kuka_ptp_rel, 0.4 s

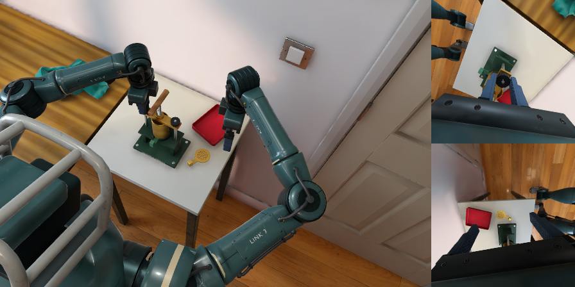R joints 95 42 -81 88 -87 103 135, 508 -225 268, 0 -1 -100, -100 -3 0, 110. L joints 82 15 -72 73 -102 103 154, 535 57 203, 0 0 -100, 99 14 0, 28. Torso joints 413. Base. Camera -45 -272 1138, 49 8 -87, 30 -95 9

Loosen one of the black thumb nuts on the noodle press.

L: PTP_REL {A1 -0.17, A2 -0.16, A3 0.30, A4 -0.07, A5 -0.34, A6 0.32, A7 7.48}
L: GRIP(0.0)
